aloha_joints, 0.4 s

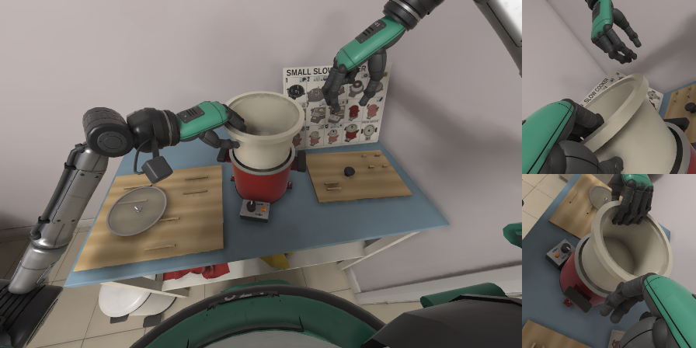R joints 76 62 -45 101 105 -101 -37, 428 -263 314, -4 -20 -98, 18 96 -21, 41, tips 15 19 125, 24 74 126, 6 74 126, -10 40 66, -22 39 59. L joints 28 33 -26 131 61 -59 -6, 413 -8 246, 25 -47 -85, -42 74 -53, 1, tips 17 -42 123, 23 -59 124, 5 -56 125, -12 -62 121, -27 -79 109. Torso joints 315. Base. Head -9 48. Camera 103 -13 514, 61 -10 -79, -16 -99 1
[0.480, 0.581, -0.450, 2.291, 1.064, -1.037, -0.107, 0.01, 0.017, -0.042, 0.123, 0.023, -0.059, 0.124, 0.005, -0.056, 0.125, -0.012, -0.062, 0.121, -0.027, -0.079, 0.109, 1.334, 1.077, -0.791, 1.771, 1.828, -1.767, -0.646, 0.42, 0.015, 0.019, 0.125, 0.024, 0.074, 0.126, 0.006, 0.074, 0.126, -0.010, 0.040, 0.066, -0.022, 0.039, 0.059, 0.315, 0.000, 0.000, 0.000, -0.158, 0.846]

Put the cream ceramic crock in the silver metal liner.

[0.428, 0.590, -0.442, 2.299, 1.062, -0.980, -0.138, 0.00, 0.015, -0.083, 0.096, 0.020, -0.040, 0.115, 0.004, -0.046, 0.119, -0.012, -0.058, 0.119, -0.027, -0.077, 0.109, 1.333, 1.080, -0.790, 1.775, 1.830, -1.766, -0.644, 0.42, 0.016, 0.019, 0.125, 0.024, 0.074, 0.126, 0.006, 0.075, 0.126, -0.010, 0.040, 0.066, -0.021, 0.039, 0.059, 0.315, 0.000, 0.000, 0.000, -0.157, 0.846]
